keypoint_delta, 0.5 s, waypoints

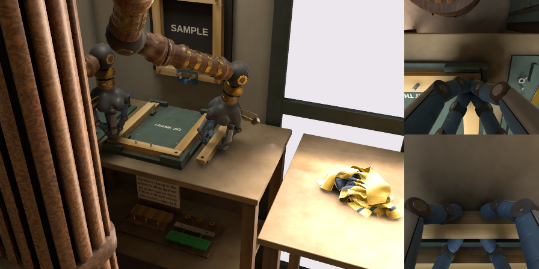R 41 879 1391, -24 97 10, -90 -18 -39, 49, tips 0 -35 178, 34 -1 177, -1 34 177, -34 1 177. L -324 829 1377, 0 100 1, -92 0 -38, 0, tips 0 9 180, 11 -1 180, 0 -10 180, -9 -1 179. Base. Camera 895, -1 52 85, 100 1 0

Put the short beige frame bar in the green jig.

R501471501486498495512503506t500505498i495504498m504497498r505495498 L499492500499501498499501498t500491495i489501494m500512494r509502495 B500500500
